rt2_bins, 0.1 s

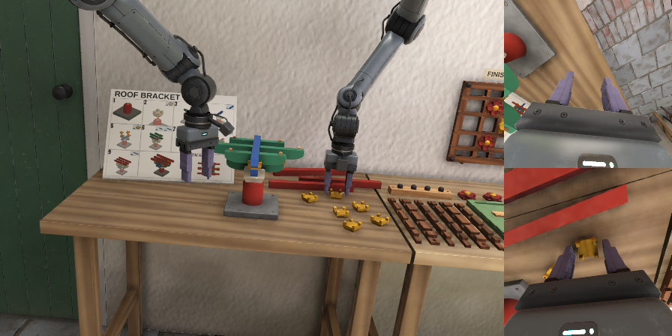R 242 -235 27, 0 0 -100, -62 -79 0, 53. L 251 250 141, 0 0 -100, -21 98 0, 53. Base. Camera -670 707 508, 79 -53 -32, -54 -84 7

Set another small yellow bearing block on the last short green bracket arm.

0 128 128 125 128 128 129 221 128 128 128 128 128 128 111 128 128 128
